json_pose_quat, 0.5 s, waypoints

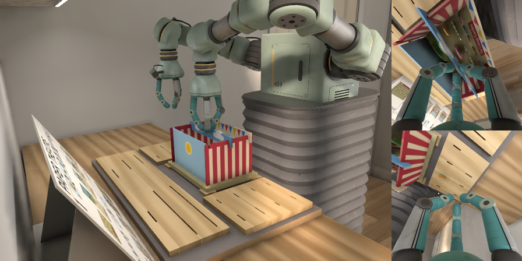R 417 -234 191, 0 0 -100, 1 -100 0, 15, tips 0 -16 147, 13 8 147, -13 7 147. L 421 -2 162, 0 0 -100, -100 0 0, 14, tips 0 16 147, 12 -7 146, -12 -7 147. Base. Camera 878 736 408, -47 -83 -28, -86 50 -4
{"right": {"position": [0.417, -0.234, 0.191], "rotation": [0.002, -1.000, -0.006, 0.000], "gripper": 0.015, "thumb": [0.000, -0.016, 0.147], "index": [0.013, 0.008, 0.147], "middle": [-0.013, 0.007, 0.147]}, "left": {"position": [0.421, -0.002, 0.162], "rotation": [0.000, 0.708, -0.706, 0.000], "gripper": 0.014, "thumb": [0.000, 0.016, 0.147], "index": [0.012, -0.007, 0.146], "middle": [-0.012, -0.007, 0.147]}, "base": [0.000, 0.000, 0.000]}

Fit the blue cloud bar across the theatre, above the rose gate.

{"right": {"rotation": [0.001, -1.000, -0.006, 0.000], "gripper": 0.014, "thumb": [0.000, -0.015, 0.147], "index": [0.014, 0.008, 0.147], "middle": [-0.014, 0.007, 0.147]}, "left": {"position": [0.424, 0.043, 0.202], "rotation": [-0.001, 0.707, -0.707, 0.003], "gripper": 0.015, "index": [0.013, -0.007, 0.147], "middle": [-0.014, -0.007, 0.147]}}
